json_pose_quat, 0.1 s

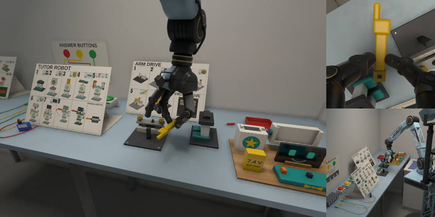R 643 -138 130, -10 5 -99, 21 98 3, 13, tips 0 -19 175, 30 94 176, 0 16 177, -30 95 176. Base. Camera 248 -341 369, 78 48 -41, 53 -85 0
{"arm": {"position": [0.643, -0.138, 0.130], "rotation": [0.055, -0.104, -0.993, -0.020], "gripper": 0.013, "thumb": [0.000, -0.019, 0.175], "index": [0.030, 0.094, 0.176], "middle": [0.000, 0.016, 0.177], "ring": [-0.030, 0.095, 0.176]}, "base": [0.000, 0.000, 0.000]}

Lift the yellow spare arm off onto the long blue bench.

{"arm": {"position": [0.630, -0.191, 0.122], "rotation": [0.077, -0.209, -0.974, -0.032], "gripper": 0.000, "thumb": [0.000, -0.010, 0.172], "middle": [0.000, 0.001, 0.171]}}
